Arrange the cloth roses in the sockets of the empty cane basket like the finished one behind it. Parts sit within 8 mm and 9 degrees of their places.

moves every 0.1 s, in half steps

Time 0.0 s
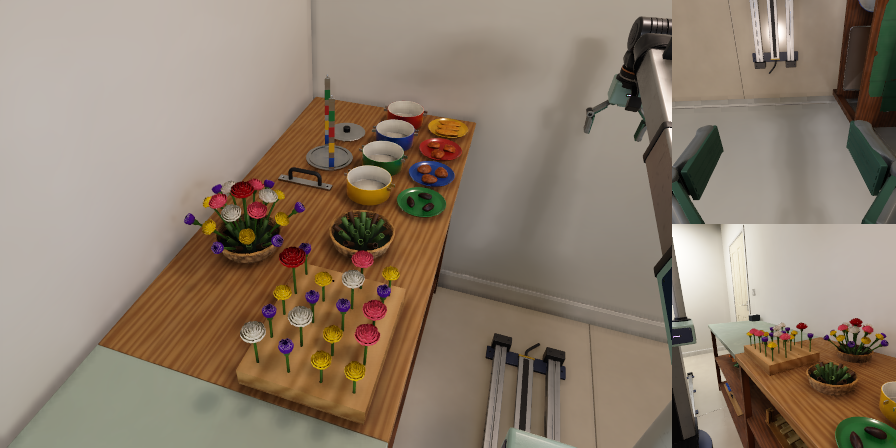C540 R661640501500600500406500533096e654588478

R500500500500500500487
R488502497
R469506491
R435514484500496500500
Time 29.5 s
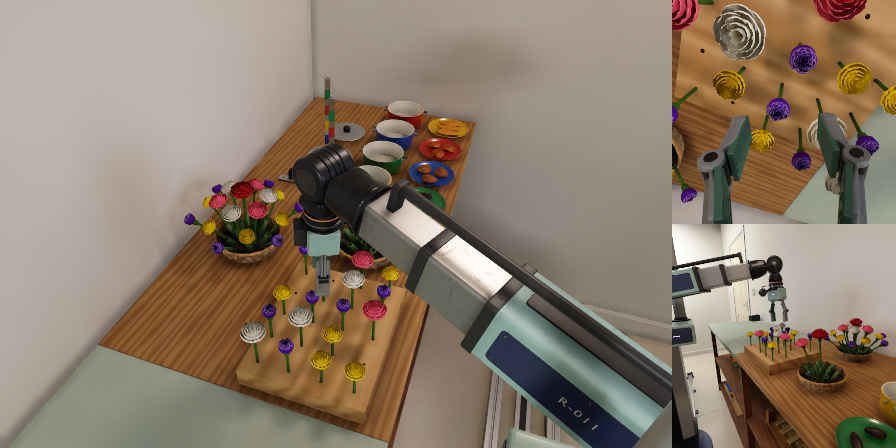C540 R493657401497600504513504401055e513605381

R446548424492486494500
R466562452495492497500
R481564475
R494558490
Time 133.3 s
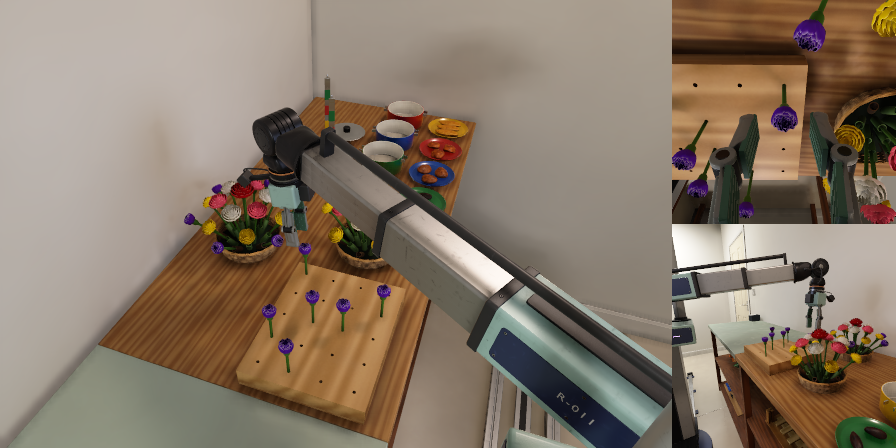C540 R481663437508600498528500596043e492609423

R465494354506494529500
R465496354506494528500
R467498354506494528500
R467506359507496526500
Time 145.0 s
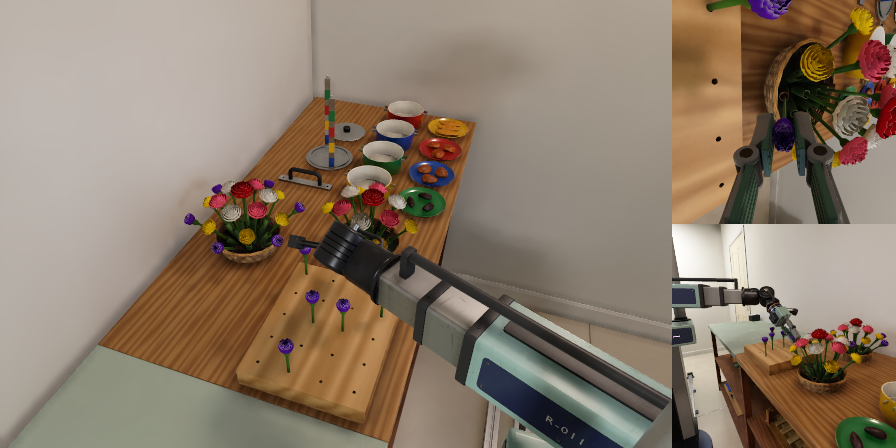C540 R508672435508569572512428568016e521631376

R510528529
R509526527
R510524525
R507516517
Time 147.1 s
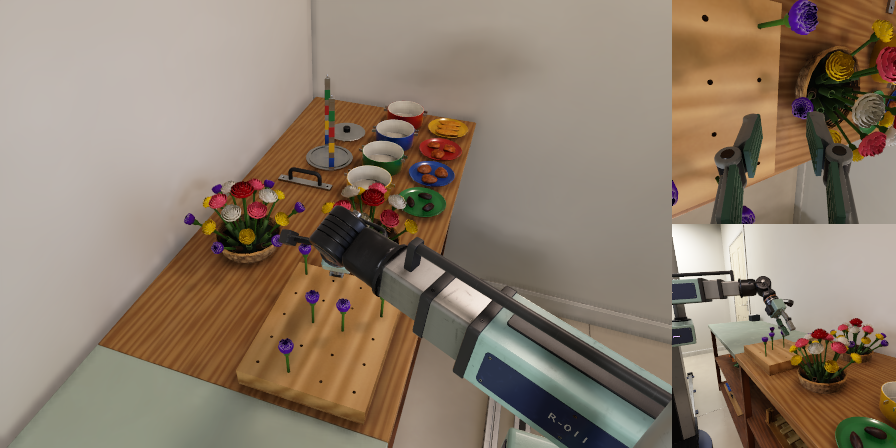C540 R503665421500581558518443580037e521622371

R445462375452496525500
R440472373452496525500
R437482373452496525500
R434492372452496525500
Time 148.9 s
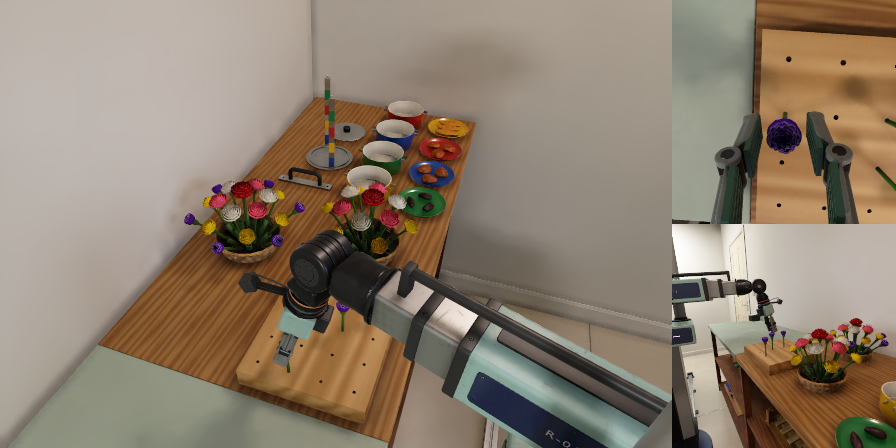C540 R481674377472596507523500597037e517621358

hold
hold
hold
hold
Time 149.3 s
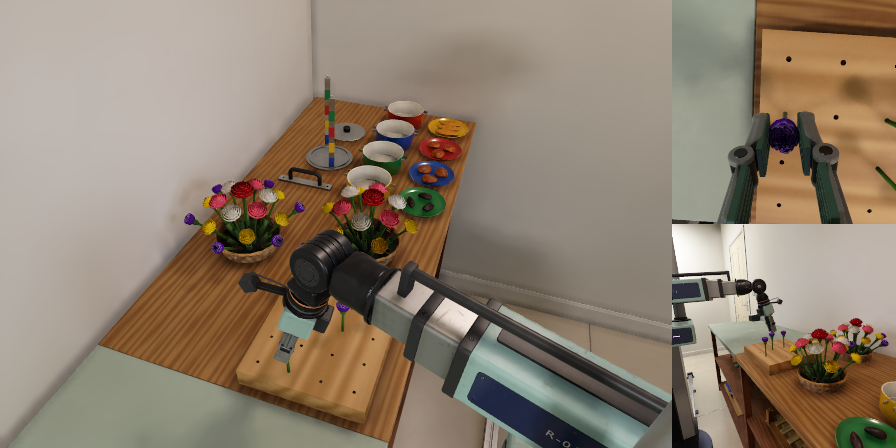C540 R481674377472596507523500597022e517621358

hold
hold
hold
hold
R500478500
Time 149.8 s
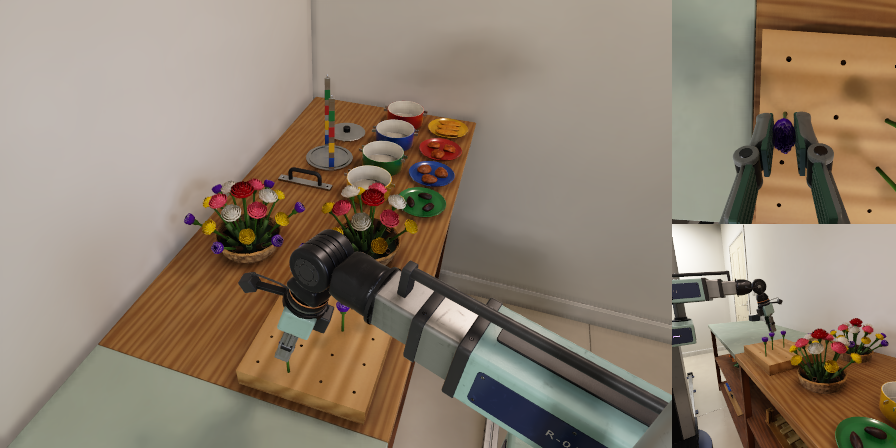C540 R481674377472596507523500597016e517621358

R500454500
R501424503
R508406506500498500500
R526408524505494504500
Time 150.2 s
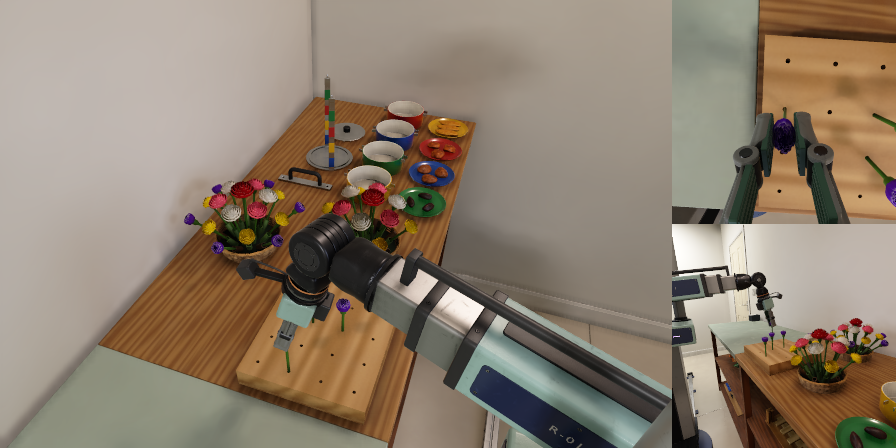C540 R481666377472596507523500597016e517613358

R548422543510486507500
R568444565517478511500
R583462581522470513500
R587476591526466515500
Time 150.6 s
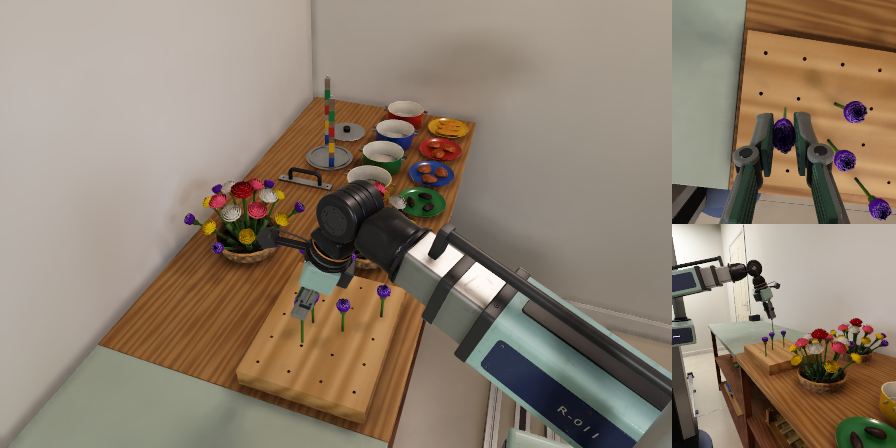C540 R489654385466594510513494599016e527606363

R588486597530462517500
R590496598532462516500
R593504597533464514500
R598512590535466515500
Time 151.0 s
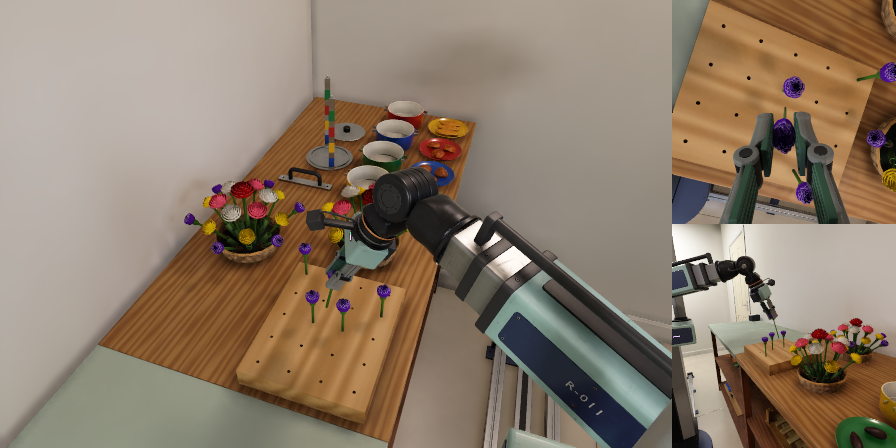C540 R503653400456588517495479598016e544607371

R603520582536466513500
R608524575536466513500
R611526570539466512500
R611528568539468510500
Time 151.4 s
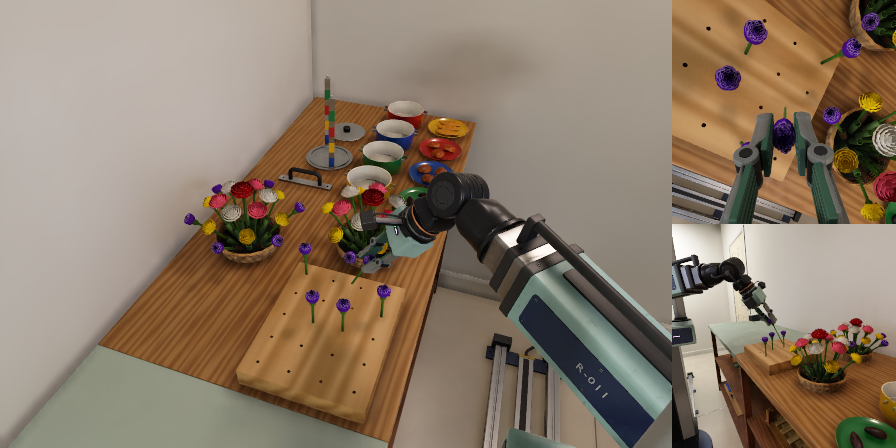C540 R519656413445581523480461590016e562613377

R611530568542470510500
R611532568542470510500
R608532571540472509500
R600534578539472508500
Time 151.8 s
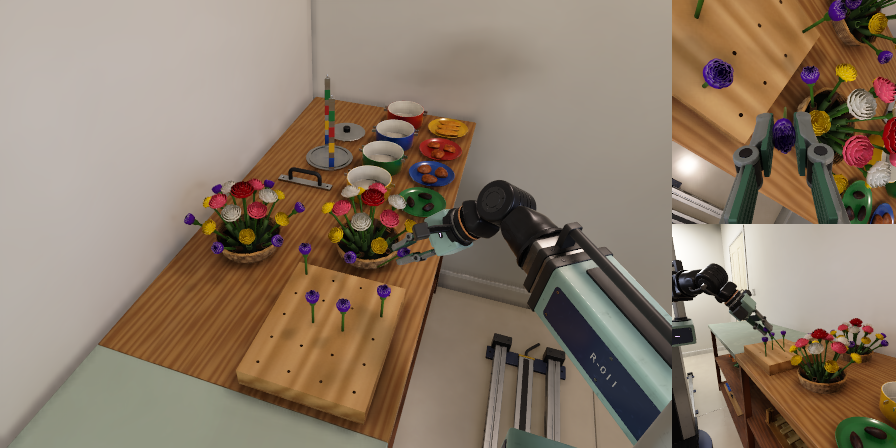C540 R534660422438572529470443577016e579621382

R588536583538476505500
R561538581530482503500
R534538568
R513530546
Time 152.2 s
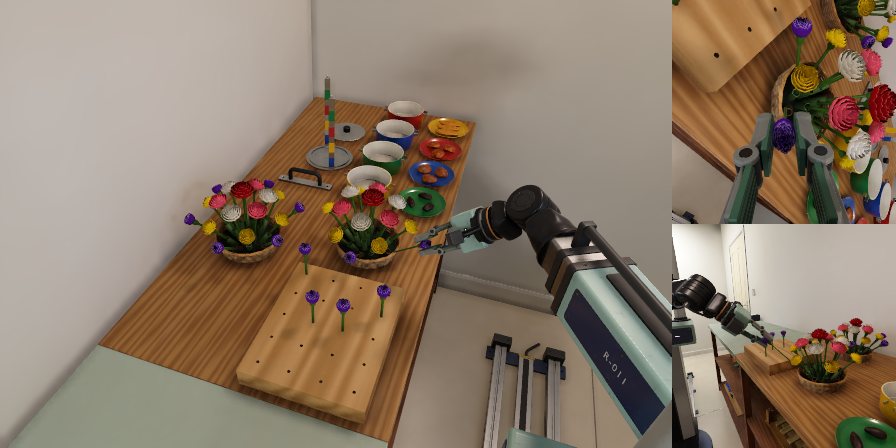C540 R547666435431564534464429560016e590629391

hold
hold
hold
hold
R492510507
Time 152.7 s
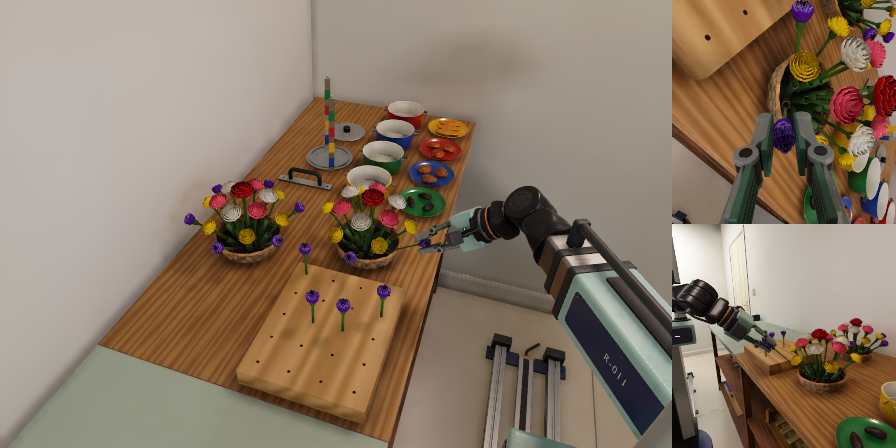C540 R548668438431564534463428559016e591631394

R485520517
R480526523
R481528526
R481526524
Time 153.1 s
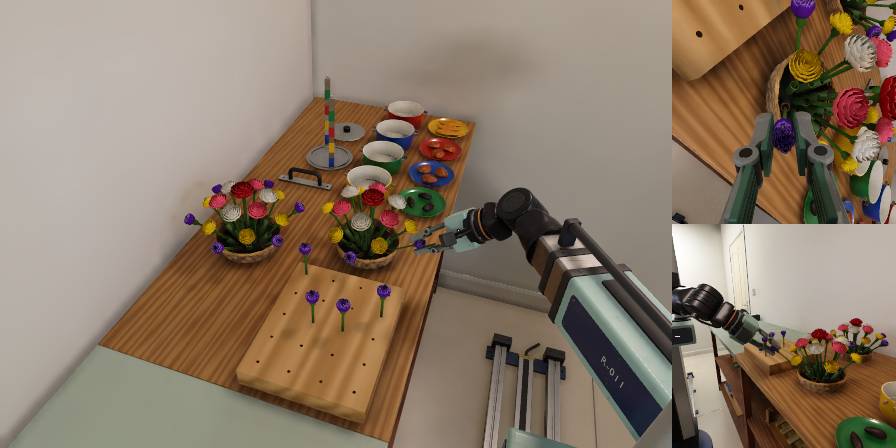C540 R546671441431564534463428559016e589634397

R480528523
R480526522
R481524520
R488516514
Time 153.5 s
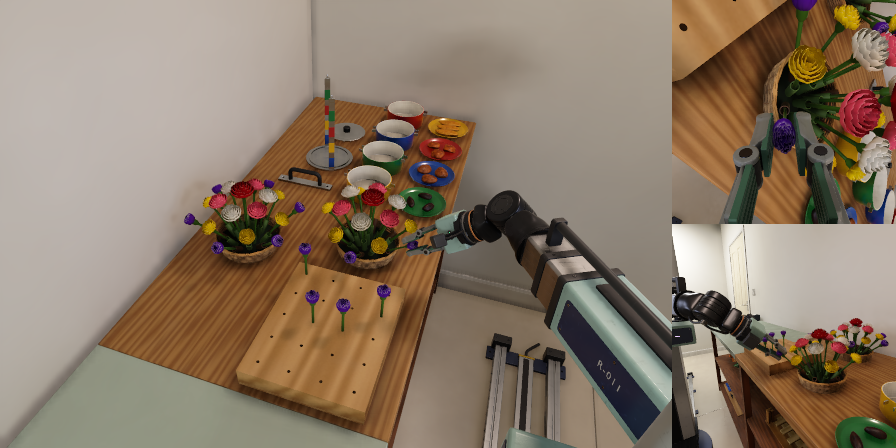C540 R542676445431564534463428559016e586637401

R494510508
hold
hold
hold
R500500500500500500521
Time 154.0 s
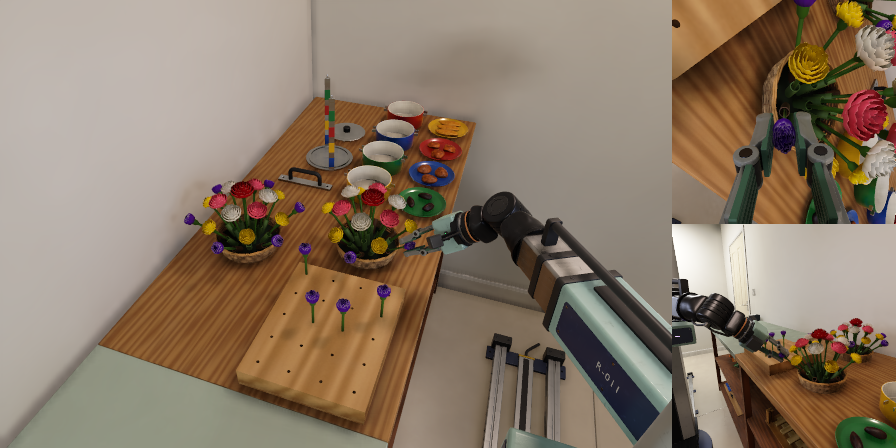C540 R542677446431564534463428559016e585638402

hold
hold
hold
hold
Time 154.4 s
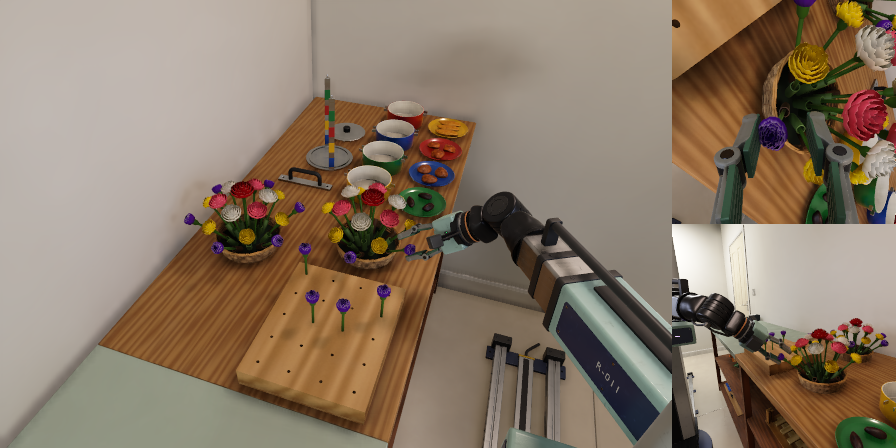C540 R542677446431564534463428559037e585638402

hold
R501498498
R509486487
R515470474
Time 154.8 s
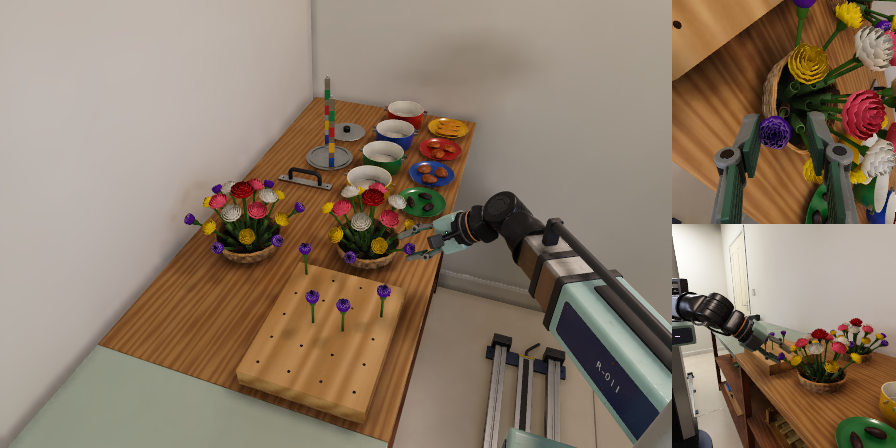C540 R542676445431564534463428559037e585638401

R508456453491502500500
R489448437480506499500
R464448424468508498500
R443454421460512496500
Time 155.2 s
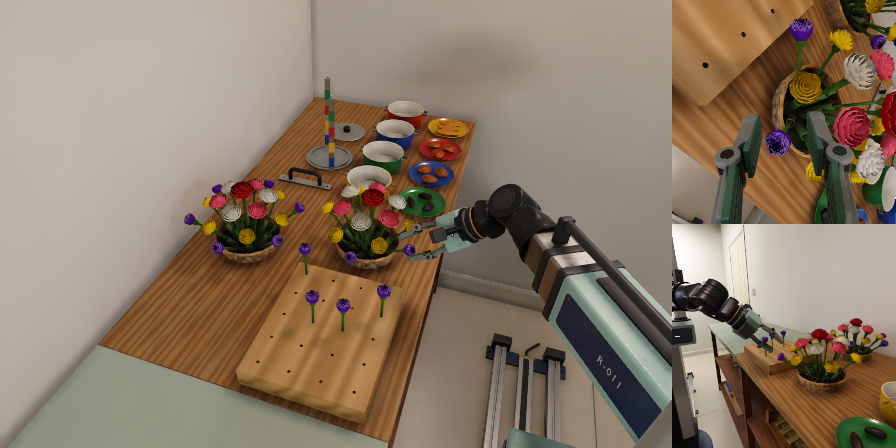C540 R540668436432567529465435567037e585631395

R429460418453512495500
R422466419452514494500
R417470419451514491500
R416474421451516491500
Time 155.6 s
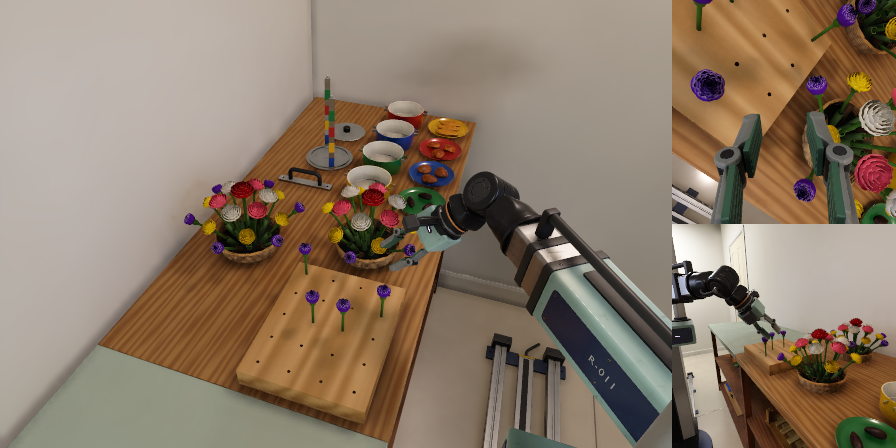C540 R528663423437576516468456584037e574622391

R414480420452516490500
R415488418452516490500
R415496418453516488500
R417506419454518489500
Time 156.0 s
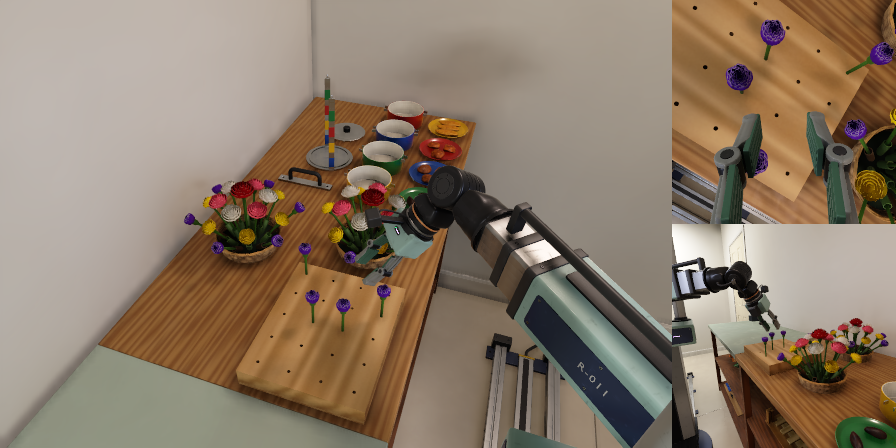C540 R515661411442582501474480595037e561617388

R423520425459516489500
R432536433465514490500
R452554452477508493500
R472566471
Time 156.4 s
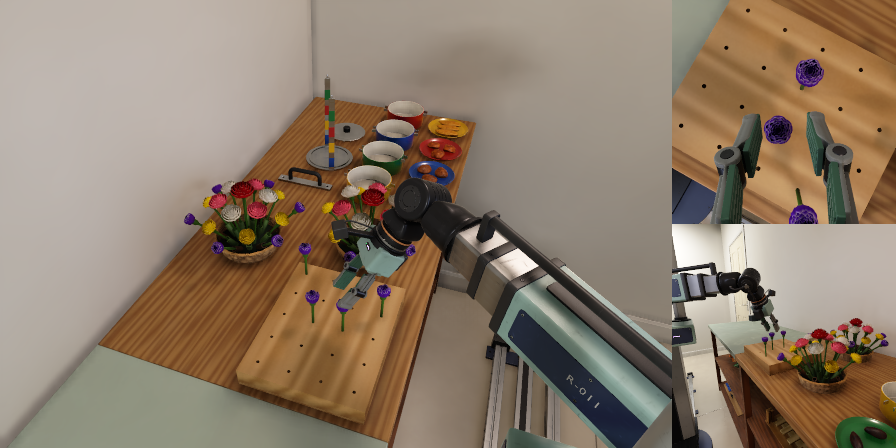C540 R505667401447584491481498598037e549620385

R486564487494502499500
R495552496
R499534497
hold
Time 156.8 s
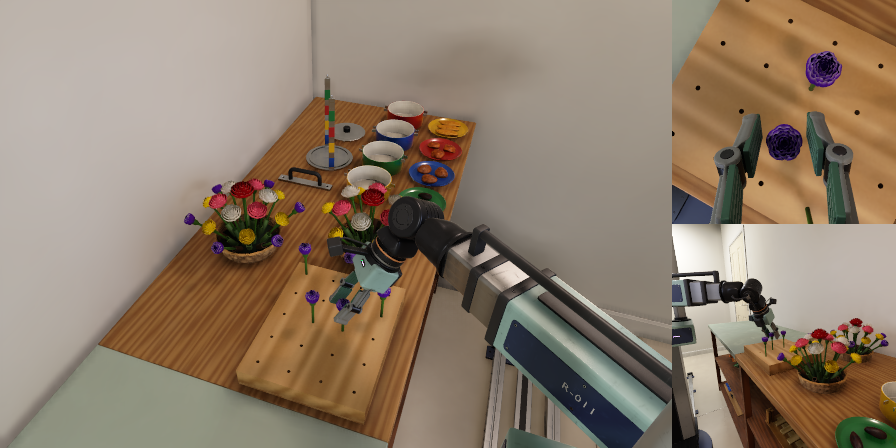C540 R504674400447584489481500598037e548627385

hold
R502502501
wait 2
R500500500500500500478
hold
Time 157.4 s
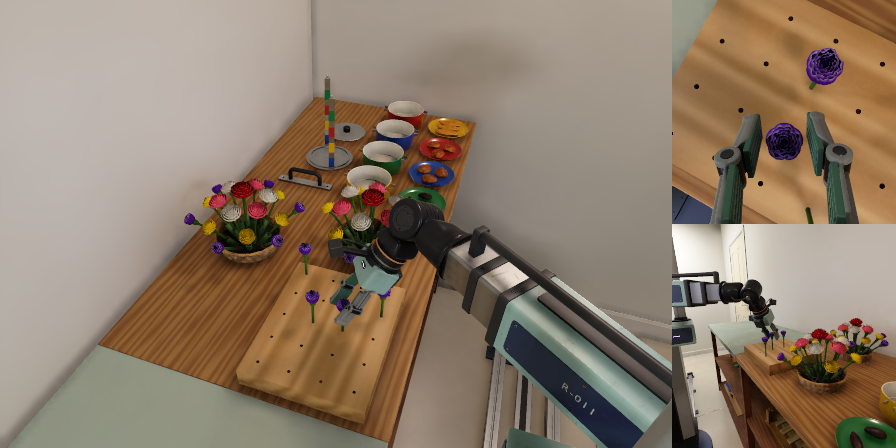C540 R504675400447584489481500598037e548627385

hold
hold
hold
R500500500500500500492
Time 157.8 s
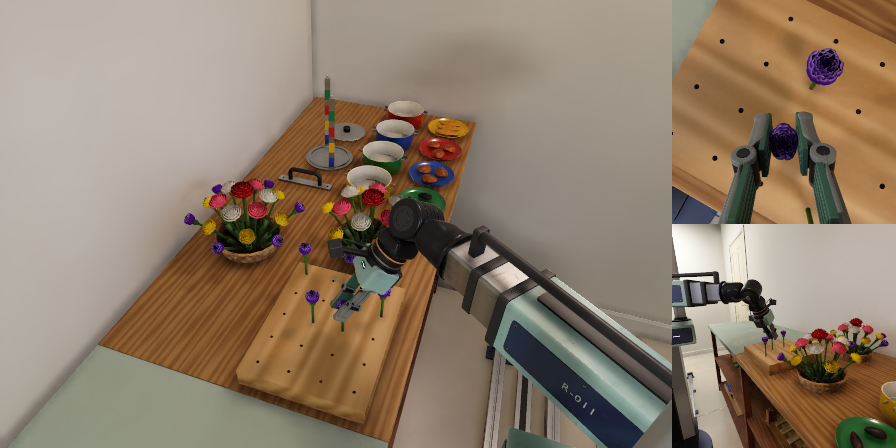C540 R504675400447584489481500598018e548627384

hold
hold
R500500500500500500492
hold
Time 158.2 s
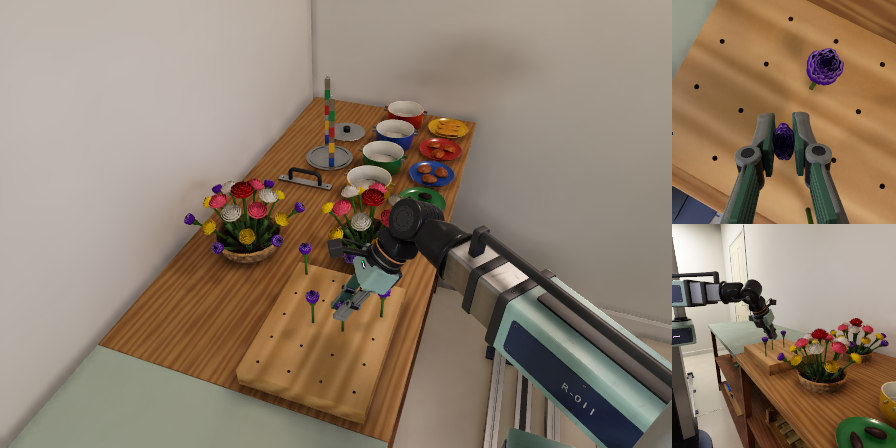C540 R504675400447584489481500598014e548627384

R500500500500500500505
hold
hold
R500500500500500500496
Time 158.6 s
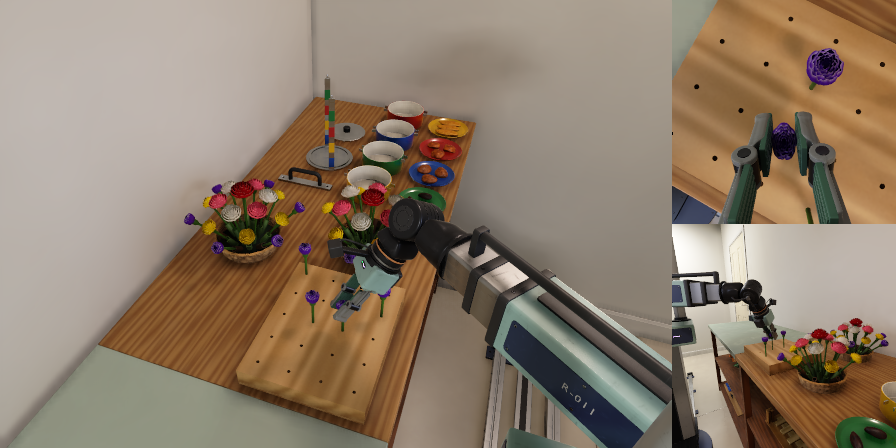C540 R504675400447584490481500598019e548627384

hold
R500500500500500500494
hold
hold
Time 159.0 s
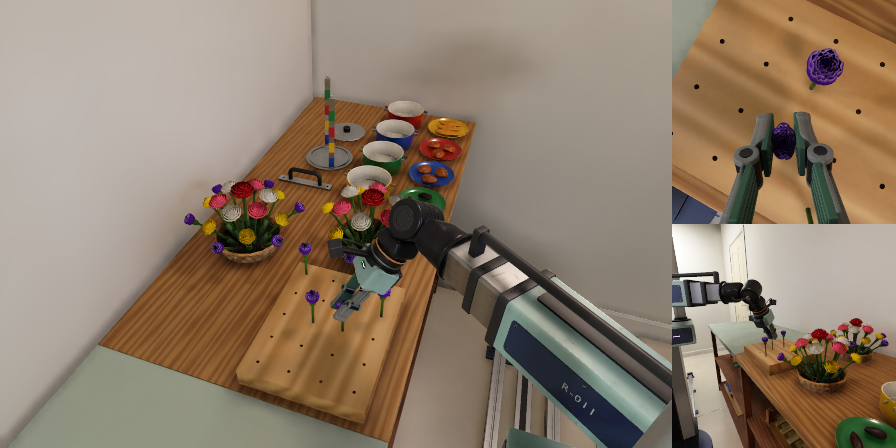C540 R504675400447584490481500598016e548627384

hold
hold
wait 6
R500478500
R499454502
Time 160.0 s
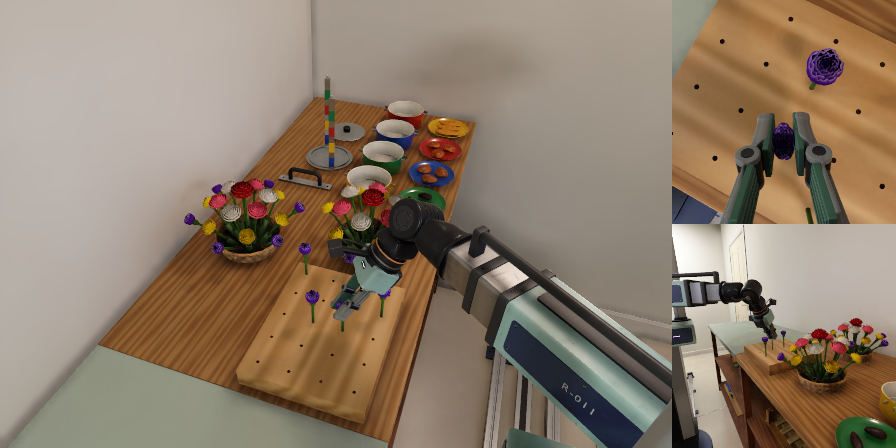C540 R504675400447584489481500598015e548627384

R498424504
R496406509501500498500
R485412531502504492500
R474430557503508484500
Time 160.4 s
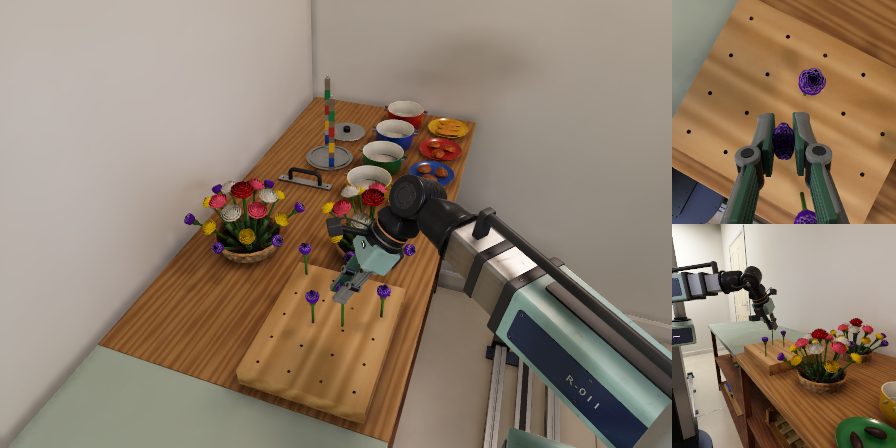C540 R504664400447584490481500598015e547617386

R461456583507512472500
R453476604509516464500
R449490613511520459500
R446500618515522456500
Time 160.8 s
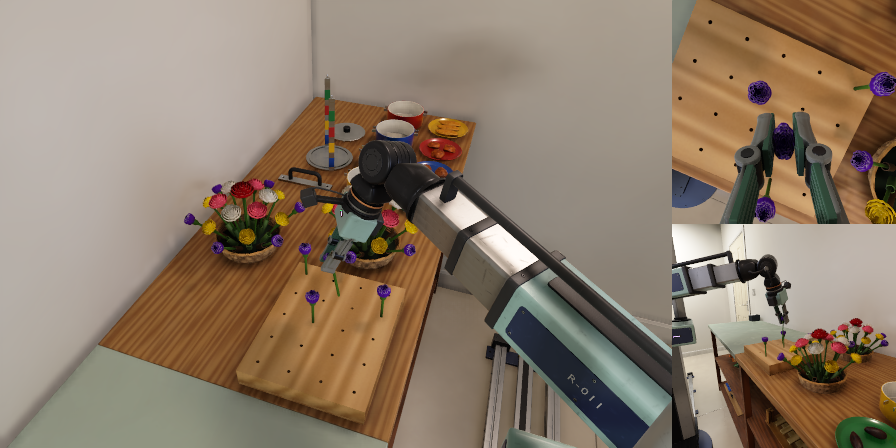C540 R497657415462592497489499599015e533608397

R445506618515522456500
R443510617517522457500
R440516613517522457500
R436522611518522458500
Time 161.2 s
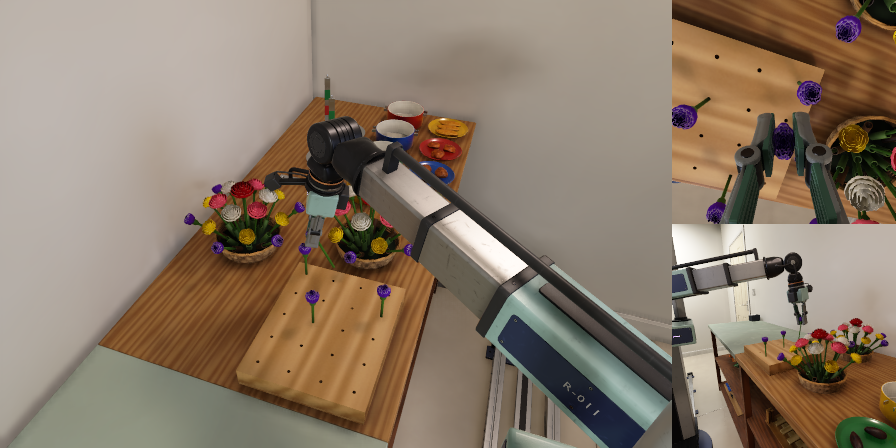C540 R489658433484598508499492600015e513606409

R433532605521522457500
R435538604523522458500
R450542607524522460500
R471540608522520464500
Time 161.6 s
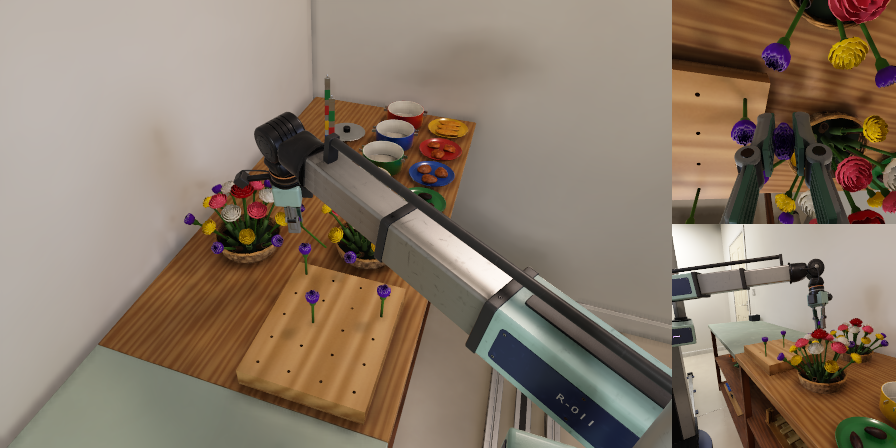C540 R479664450508598519508480598015e491610420

R496538594518516473500
R515536570511510483500
R518526540
R513516520
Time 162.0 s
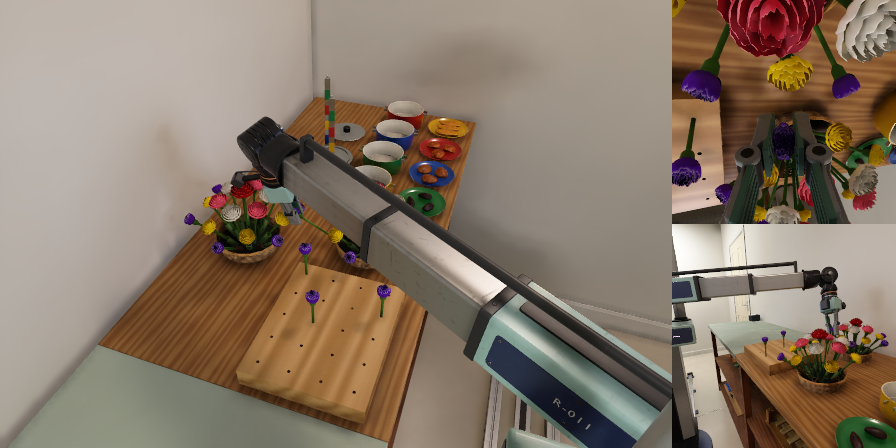C540 R479669462521594525512472595015e484617429

hold
R501502503
hold
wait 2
R504502500
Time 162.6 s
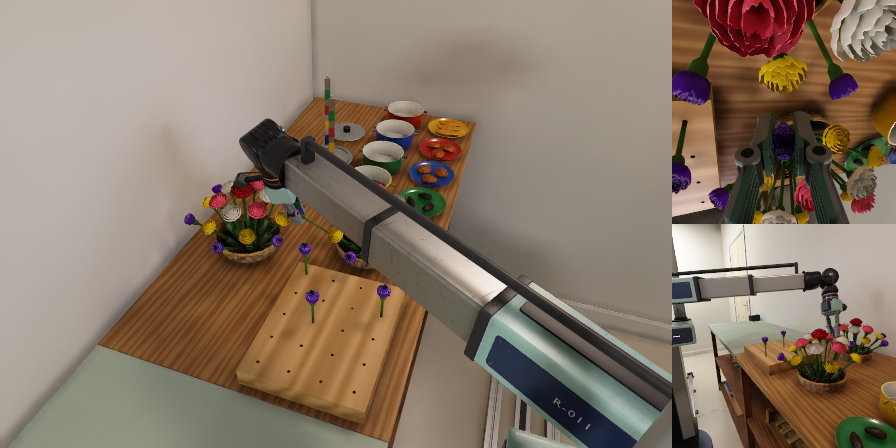C540 R480670463522594525512472595015e484618430

R508506502
R510510503
R512510503
R513510502
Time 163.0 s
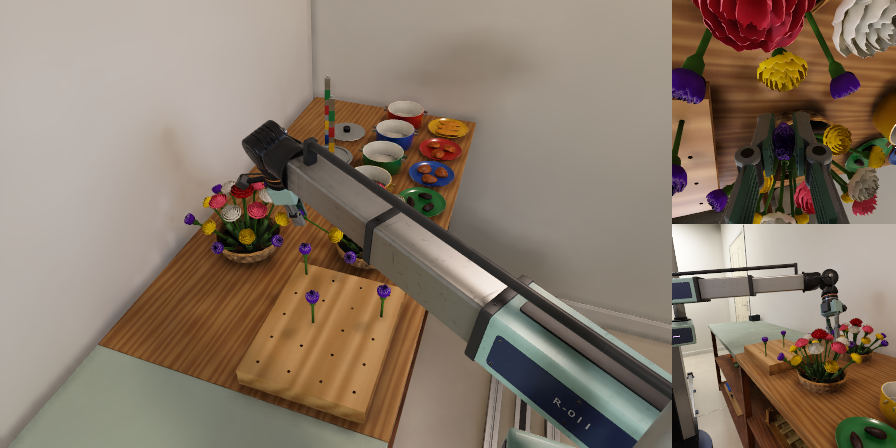C540 R481671463522594525512472595015e485619430

R513510502
R513512502
R513512502
R513512502
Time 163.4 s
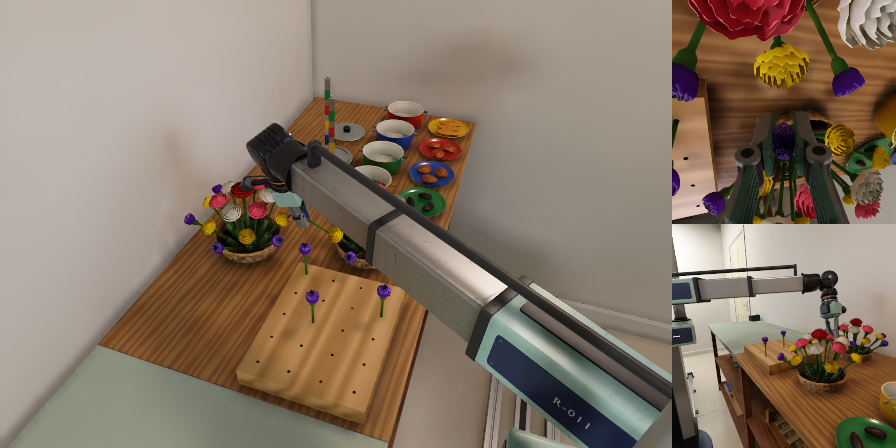C540 R483673464522594525512472595015e487620430

R513510502
R513510502
R510510503
R510512503
